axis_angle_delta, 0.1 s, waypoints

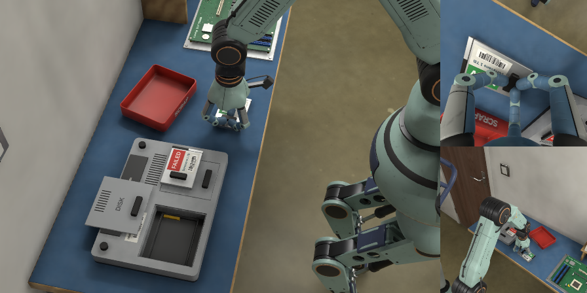R 400 72 7, 0 0 -100, 2 100 0, 12, tips 0 -18 131, 9 8 129, -9 8 129. Base. Camera 182 904 1052, 17 -58 -80, -96 -27 0

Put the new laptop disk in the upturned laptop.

position: 0.0 0.0 3.0; rotation: 0.01 0.12 -0.99 0.5; gripper: 0.0; thumb: 0.0 1.1 -0.6; index: -0.5 -0.8 -0.4; middle: 0.4 -0.9 -0.5
base: 0.0 0.0 0.0
